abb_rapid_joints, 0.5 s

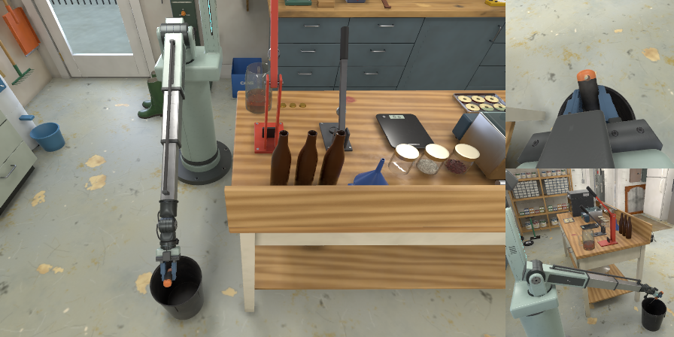R joints -3 63 245 245 0 -14 -4, 1093 46 402, 75 3 -66, 9 -99 5, 33. Camera 1597 402 1588, -69 0 -72, 0 100 0
MoveAbsJ [-2.5,62.7,245.1,245.1,-0.1,-13.7,-4.0], vmax, fine, tool0;
g_MoveTo 32.7;

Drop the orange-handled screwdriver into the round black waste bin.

MoveAbsJ [-2.5,62.3,247.0,247.0,0.0,-13.5,-4.1], vmax, fine, tool0;
g_MoveTo 0.0;
